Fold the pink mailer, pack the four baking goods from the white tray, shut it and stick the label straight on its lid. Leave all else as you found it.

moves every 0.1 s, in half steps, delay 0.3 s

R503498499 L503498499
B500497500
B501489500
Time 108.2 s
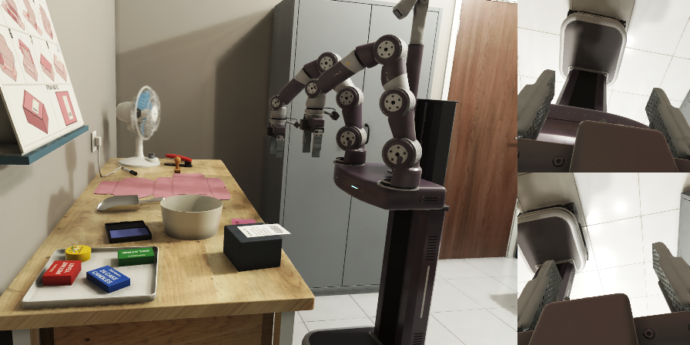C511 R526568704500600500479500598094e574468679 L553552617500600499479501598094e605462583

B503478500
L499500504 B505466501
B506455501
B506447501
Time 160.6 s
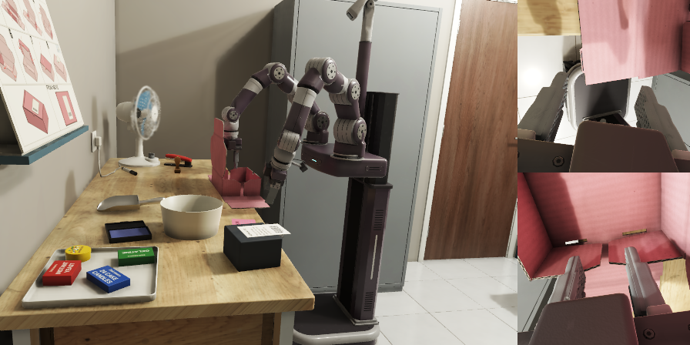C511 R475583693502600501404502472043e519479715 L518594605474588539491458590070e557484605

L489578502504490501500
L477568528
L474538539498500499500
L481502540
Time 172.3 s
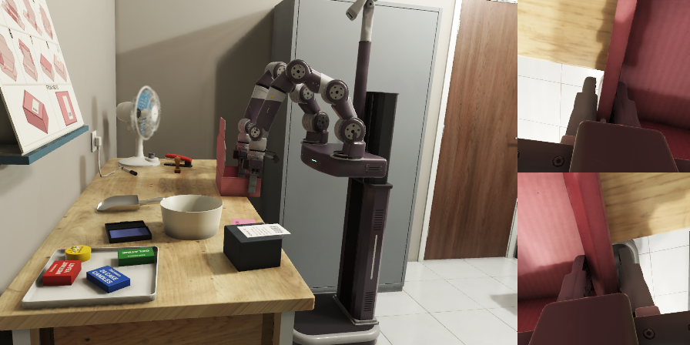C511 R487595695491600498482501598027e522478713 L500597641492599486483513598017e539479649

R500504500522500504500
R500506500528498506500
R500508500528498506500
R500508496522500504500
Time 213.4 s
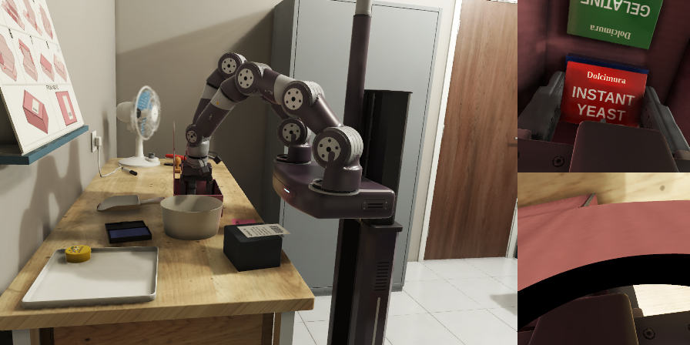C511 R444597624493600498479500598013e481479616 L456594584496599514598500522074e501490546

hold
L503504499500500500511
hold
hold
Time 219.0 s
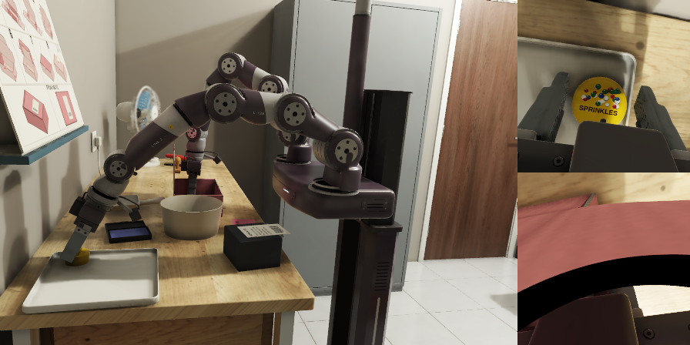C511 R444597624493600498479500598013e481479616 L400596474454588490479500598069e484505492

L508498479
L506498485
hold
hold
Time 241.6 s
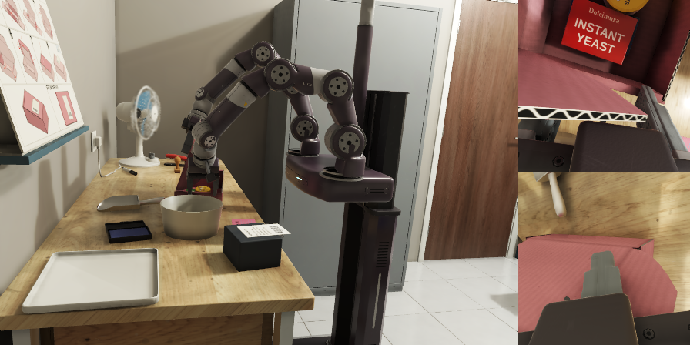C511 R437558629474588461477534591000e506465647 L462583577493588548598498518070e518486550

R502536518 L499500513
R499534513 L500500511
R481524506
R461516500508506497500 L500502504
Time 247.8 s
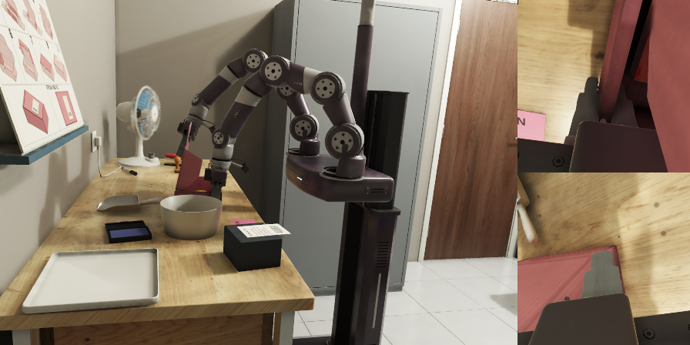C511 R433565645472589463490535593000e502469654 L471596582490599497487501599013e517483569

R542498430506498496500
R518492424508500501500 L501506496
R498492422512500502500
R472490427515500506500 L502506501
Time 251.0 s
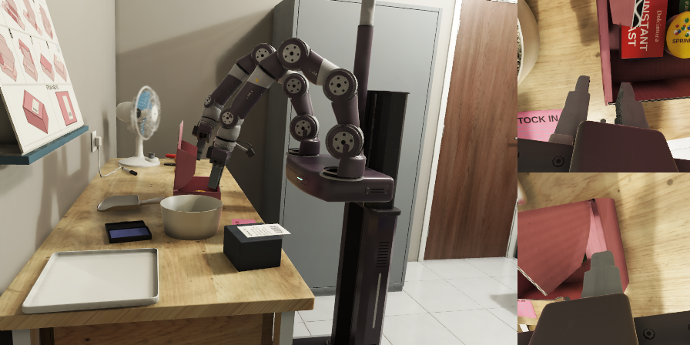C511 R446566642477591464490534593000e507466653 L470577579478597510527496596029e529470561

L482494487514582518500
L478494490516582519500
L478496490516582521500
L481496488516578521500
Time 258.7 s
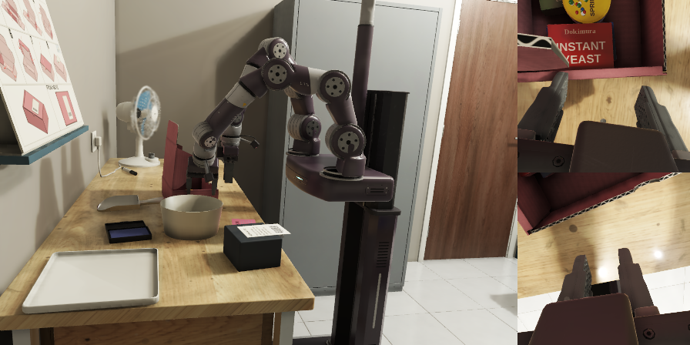C511 R476577612495600501478498598030e515462628 L460584583491587548599502515070e516486552

R431482574498486510500 L515470499
R425500568499492508500 L519462496
R421514562499496508500 L519466496
R418522557 L511478498
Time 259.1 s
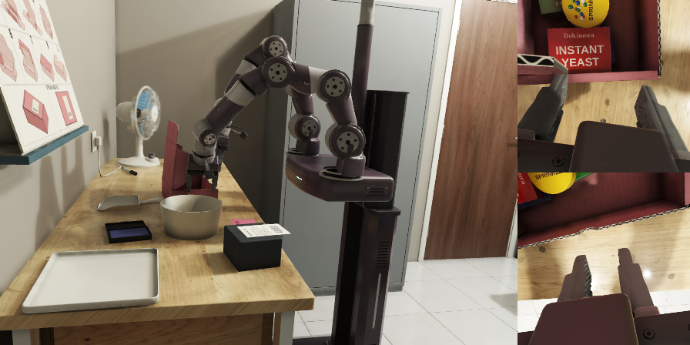C511 R465572626489599497468499595030e514461635 L461581584491587548599502516070e517485553

R424524554500500506500
R452516535
R482504514
hold
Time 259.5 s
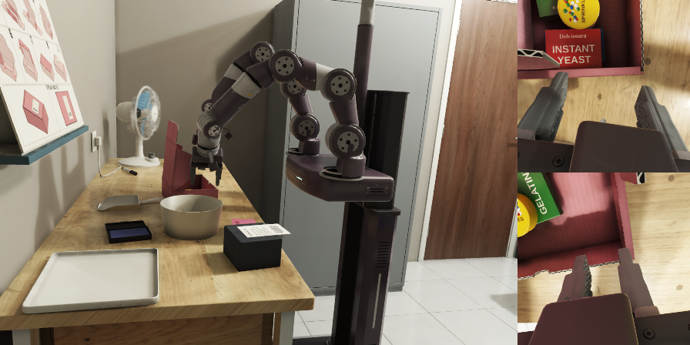C511 R449575638486599495465499594030e505466641 L463576583491587548599502516070e521480553

hold
hold
hold
R503500499
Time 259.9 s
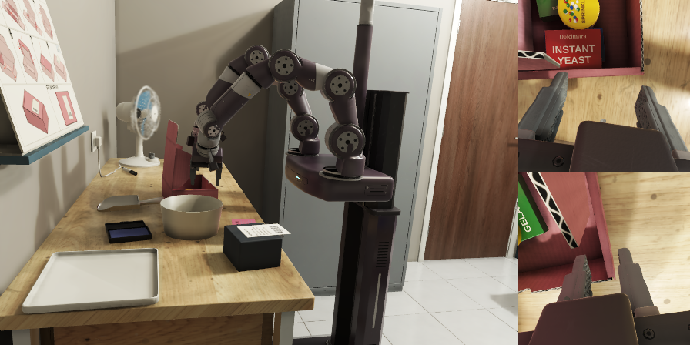C511 R444576642484599495465499594030e501469644 L463576583491587548599501515070e521480553

L500498500
hold
hold
hold
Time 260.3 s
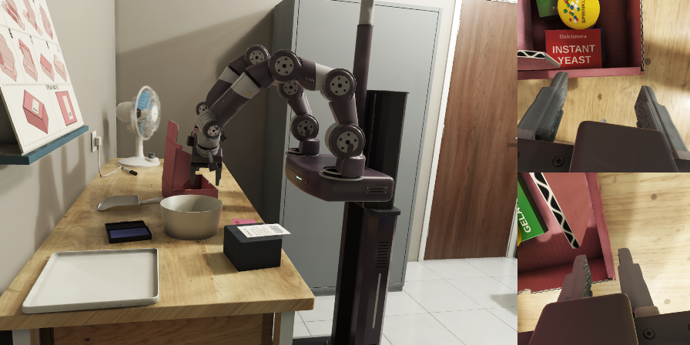C511 R444576641484599496465498594030e501469644 L463576583491587548599501515070e521480553

R501532498501500498500 L515498495494468493460
R498564499502500494500 L529494492486434486460
R498572499503500493500 L538492491481418482460
R498562499502500494500 L538492491481418482465
R501556498503500497500 L536494496483418483500
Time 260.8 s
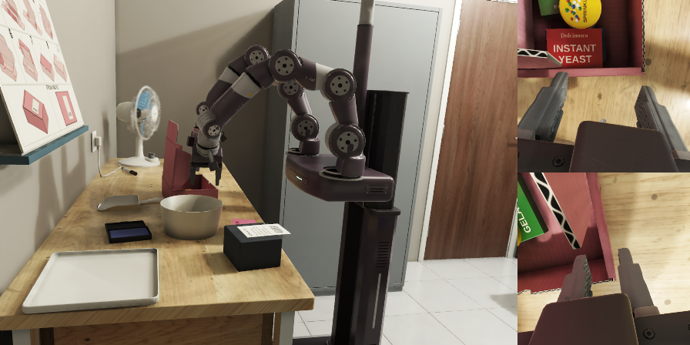C511 R444578641485599496465498594030e499470644 L464576583489588546597500523066e523479553

R501550498503500497500 L532494506482418485500
R501530498 L527498519483420487500
L525500531485422490500
L524500537486420491500
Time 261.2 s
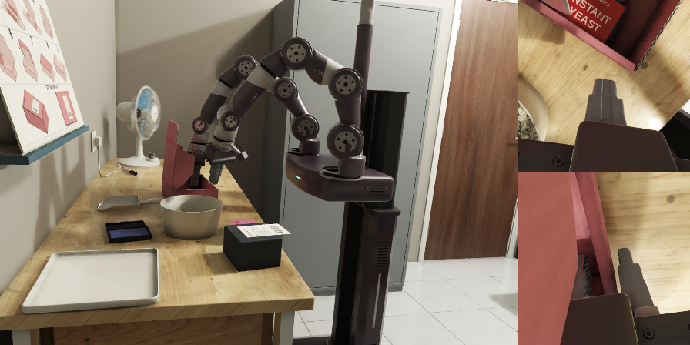C511 R443593641489599498465498594030e490479643 L471575581480595524568496573000e531470558

R503498499 L524500537486418492500
L516500525489440496500
hold
L504500500501494498500
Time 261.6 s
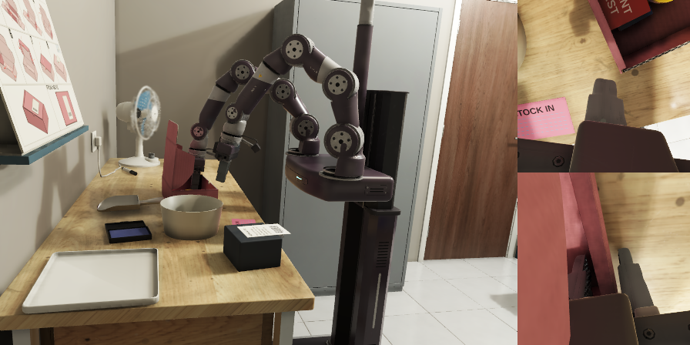C511 R443597641490600498465498594030e488482642 L476574587480598501518503598000e532468567

hold
hold
hold
hold
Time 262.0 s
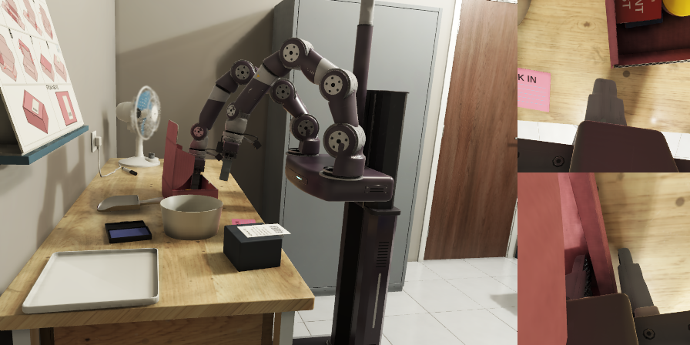C511 R443597641490600498465498594030e488482642 L478575590483598491492508599000e532469571

hold
R503496499 L503498499
hold
hold
hold
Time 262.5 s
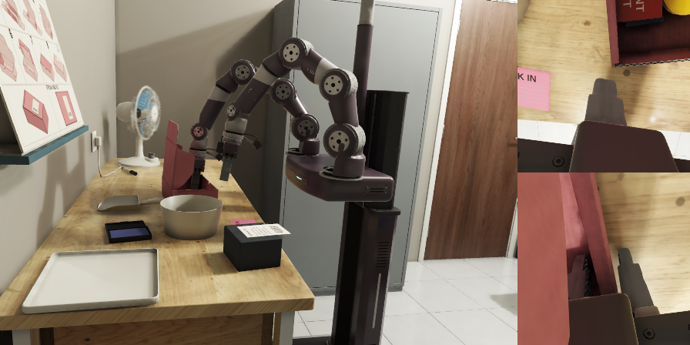C511 R443597641490600498465498594030e488482642 L478575590484598491491508599000e532469571

R503498499500500500470
hold
hold
hold
R509498499500502500500
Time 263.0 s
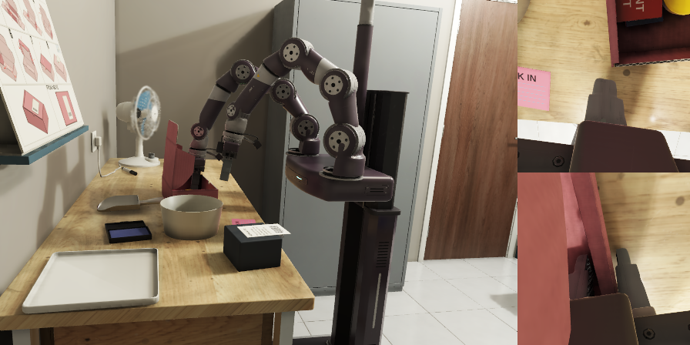C511 R443597641490600498465498594014e488482642 L478575590484598491492508599000e532469571

R527498495500506500500
R545496494502510501500
R552496492502510501500
R552496492500508500500
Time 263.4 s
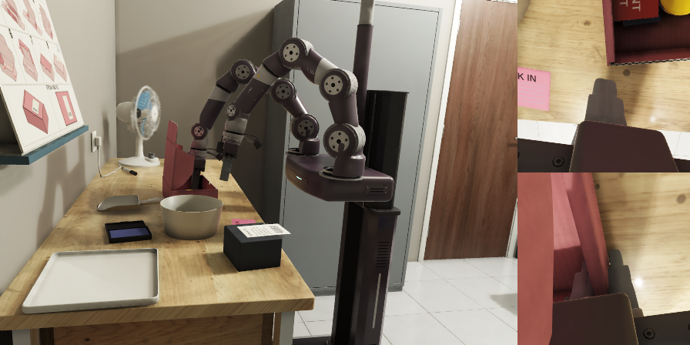C511 R445597641490600498467499594013e489481642 L478575590484598491492508599000e532469571

R552498492500508500500
R552496492500510500500
R552496492501510498500
R543496493500508500500
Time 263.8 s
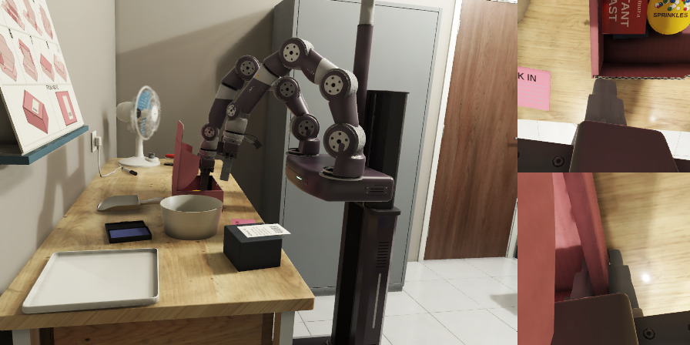C511 R456596639490599499474498597013e493478641 L478575590484598491492508599000e532469571

R526498495
hold
hold
L469514503487492499500
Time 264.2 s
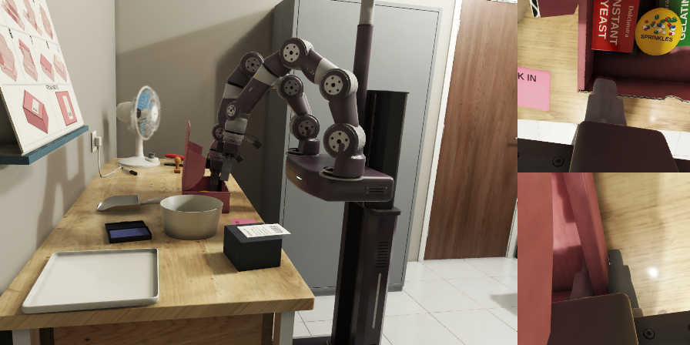C511 R464596638490599499480499598013e497475640 L478575590484598491492508599000e532469571

L440530507475484497500
L427542506474482496500
L435544501479486498500
L453544493487494501500
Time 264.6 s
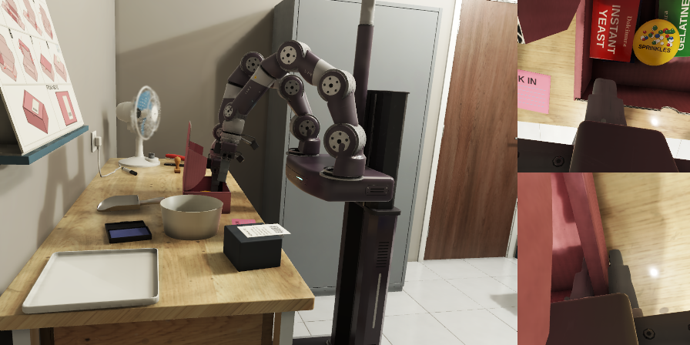C511 R464596638490599499480499598013e496475640 L474577591485598485488513598000e529471573

L470542489495498502500
L484534492
L493526495
R503498499 L501514498
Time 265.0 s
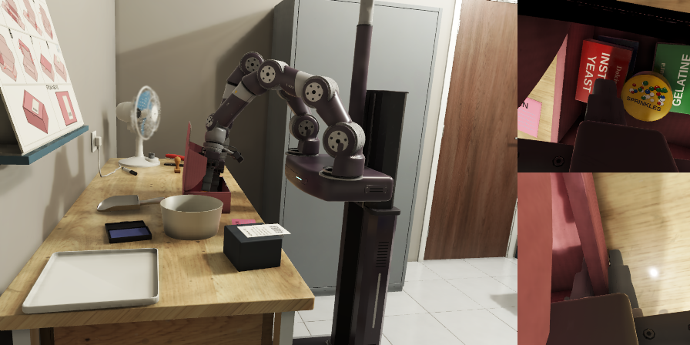C511 R464596638490600499480499598013e497475640 L461587590489595471480527594000e515487581

L503504499
hold
hold
L502504501
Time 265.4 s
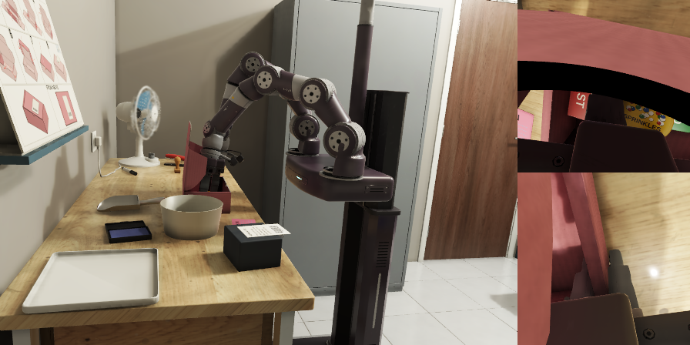C511 R464596638490599499480499598013e496475640 L460590590488595471480526594000e513489581

L501504503
L501506509
L499504515
L499506519
L499504519
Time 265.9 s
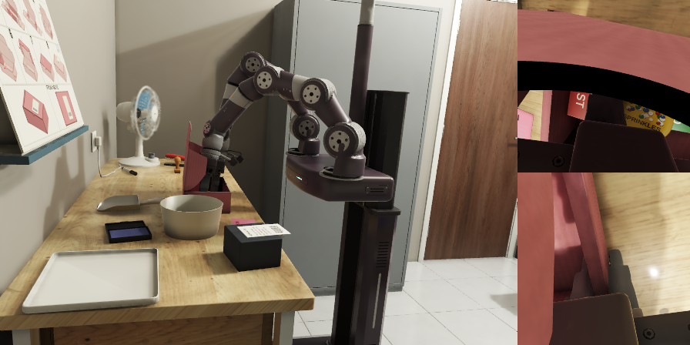C511 R464597638490599499480499598013e496475640 L460590591488595471480527594000e513490582

L504486512
L512468502504502501500
L532452495512508502500
L554446493518514503500
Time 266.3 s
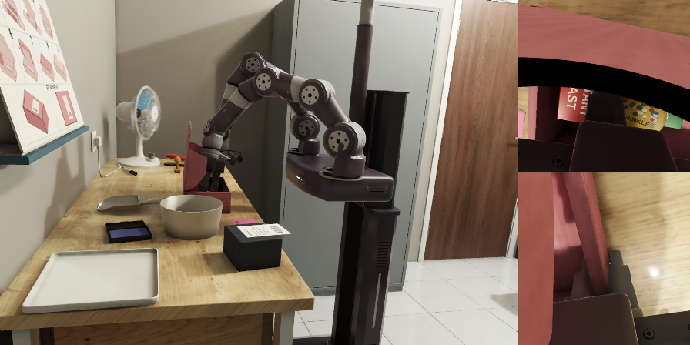C511 R464596638490600499480499598013e496475640 L460590594488595471480526594000e513491584

L567446491523518502500
L566450491525518503500
L543468493
L519486496507504498500
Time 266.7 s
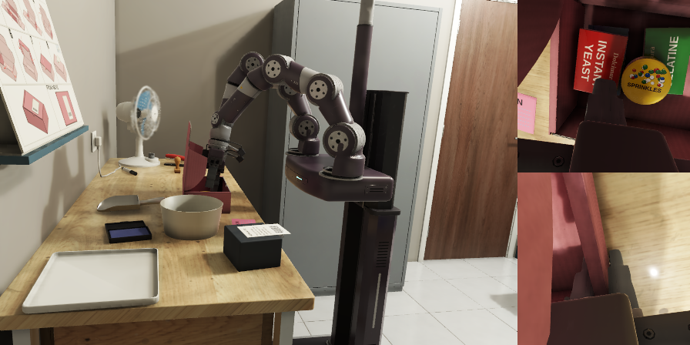C511 R464596638490600499480499598013e497475640 L469580593484597483488515598000e523477577

hold
hold
L498494476507530503540
L496488454517562506540
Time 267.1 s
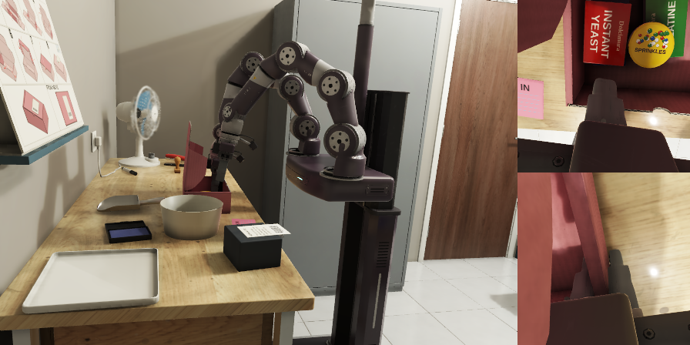C511 R464596638490600499480499598013e496475640 L474576593483598491493508600000e529471573

L496486443522574509540
L495486445520572510540
L489492449520574510539
L478496455521578508500
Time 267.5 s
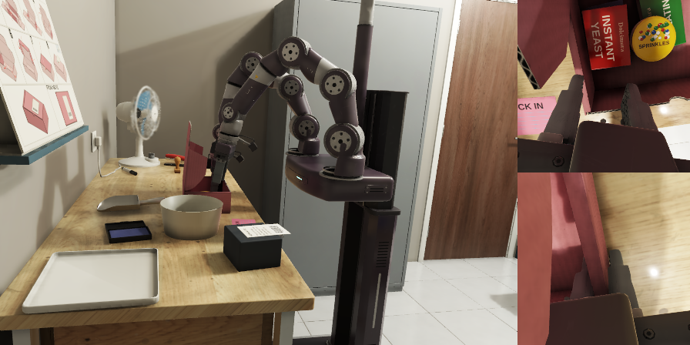C511 R464596638490600499480499598013e497475640 L473574585481598508527498596055e530468564

L462504464521580508500
L451512471520578510500
L455514478518566509500
L467510485515548506500
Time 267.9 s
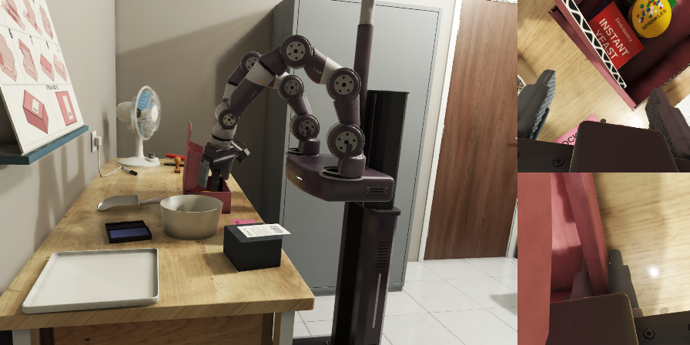C511 R464596638490600499480499598013e496475640 L469573577485594529568488573094e529469556

L476506489511538504500
L476506489509534505500
L477512493509532505500
L480520507507524505500
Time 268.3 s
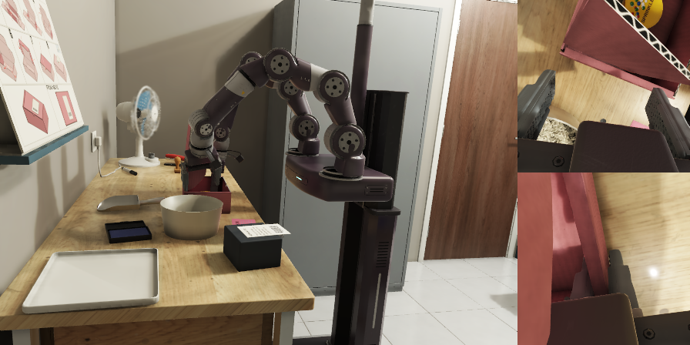C511 R464596638490600499480499598013e497475640 L460576572498589546593485533094e515481548

L486526520506516502500
L492528527502508501500
L497526525
L502524518499500502500
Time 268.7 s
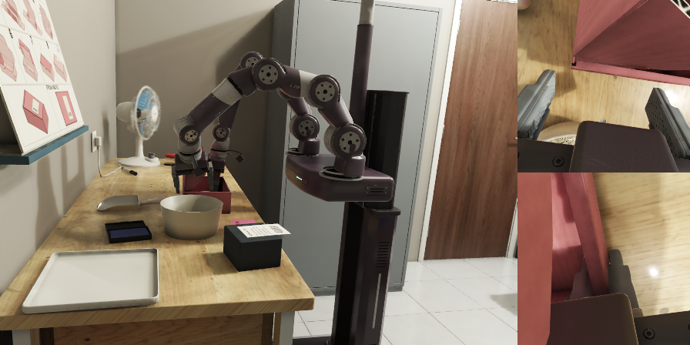C511 R464596638490600499480499598013e497475640 L456580573505587550598486515094e509486547

L505520510
hold
hold
L502500501
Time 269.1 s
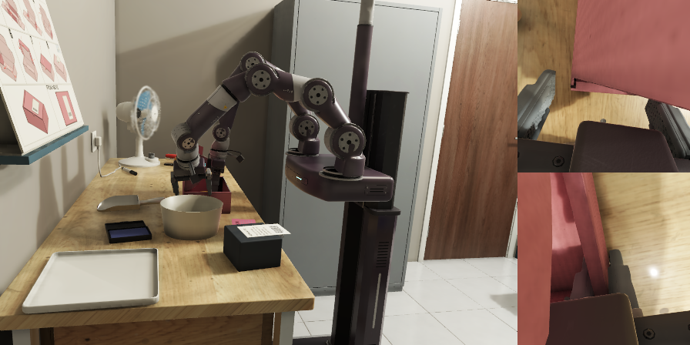C511 R464596638490600499480499598013e497475640 L455585577506586550598486513094e505490549

L503492499
L510490497
L517494496
L516500498
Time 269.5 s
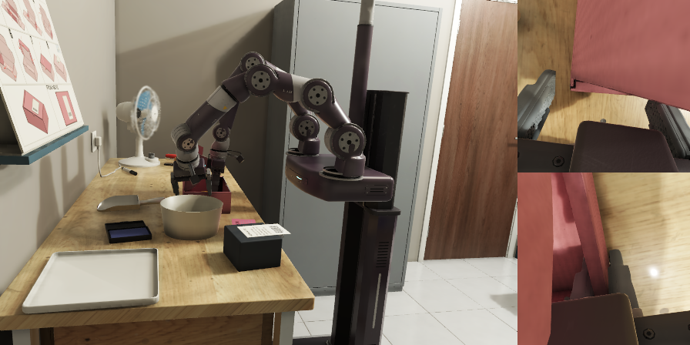C511 R464596638490600499480499598013e496475640 L455585577507586550598485513094e505491549

L506504500
L503510503
L503512503
hold
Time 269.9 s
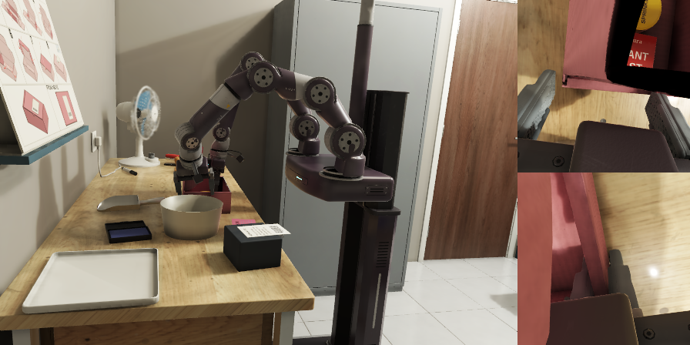C511 R464596638490600499480499598013e497475640 L457584577506586550598486513094e507488549

hold
R502496501500500500515
R502490501
R500462500
